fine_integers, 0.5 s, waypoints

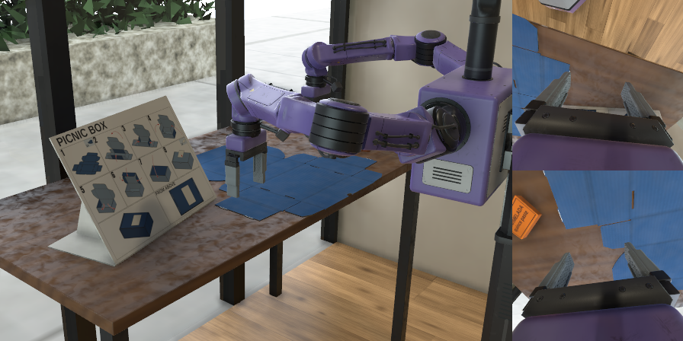R 589 -229 105, 0 1 -100, 11 99 1, 94. L 439 367 129, 0 0 -100, 0 100 0, 94. Base. Camera -337 1499 671, 52 -78 -35, -83 -55 0
58887,-22927,10534,-1680,-31348,-116,9400,43932,36656,12851,-5,31414,2,9400,0,0,0

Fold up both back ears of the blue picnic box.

58798,-22919,7361,-1693,-31350,144,4174,47712,33310,11623,-4,31416,-1,8900,0,0,0
